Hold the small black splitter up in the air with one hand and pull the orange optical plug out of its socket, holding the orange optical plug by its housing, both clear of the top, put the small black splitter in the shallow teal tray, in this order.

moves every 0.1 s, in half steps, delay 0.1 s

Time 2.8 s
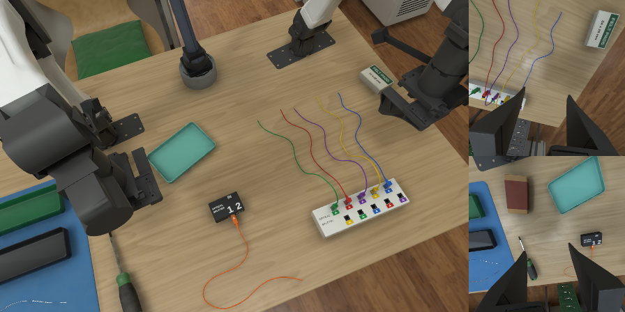C563 R442630306500600502589500546075 L577637349498600502589500546075

hold
R504502500500504500500 L492500496498500502500
R510504498502512500500 L480500491494500506500
R520508497504524498500 L465500482491500512500
R532514495506534498500 L445498474489502520500
R540516496506542498500 L429496469489504524500
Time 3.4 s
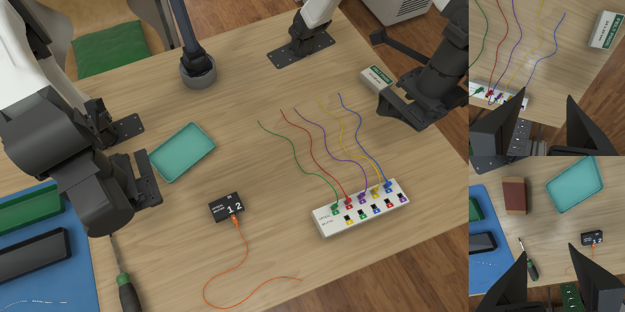C563 R443631306500600502591499541075 L575637348495600500589504546075

R540516494506548496493 L425496467487504527460
R542516494506548496500 L423496467487502527460
R544514494508546496500 L425496467485502525462
R542516492508548496500 L423496469485502525500
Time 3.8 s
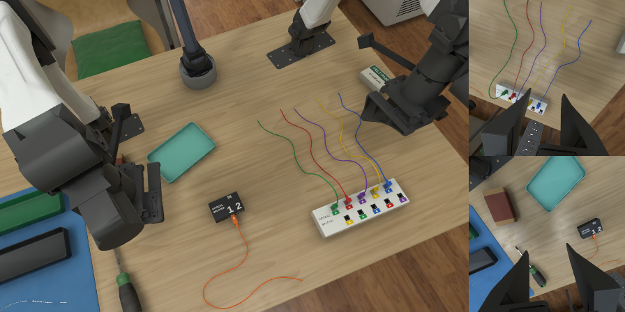C563 R450634306502600506599497516068 L563637342480598493588521544045

R542518494508548496500 L423496469485502525500
R542518494506546496500 L423494471485502527500
R540518494508548498500 L425494471485502527500
R540522496508548498500 L425492469485502525500
